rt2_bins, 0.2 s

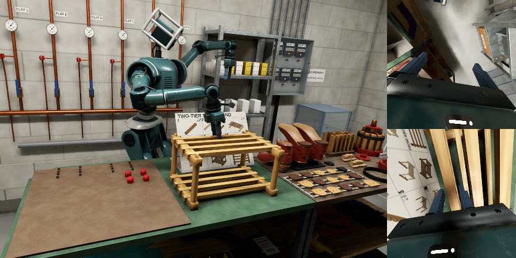R 514 -354 213, 17 15 -97, 66 -75 0, 34. L 390 334 417, 0 0 -100, 0 100 0, 110. Base. Camera 771 -1481 578, -30 91 -28, 94 33 7

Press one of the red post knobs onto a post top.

0 123 125 148 128 128 128 162 128 128 128 128 128 128 0 128 128 128
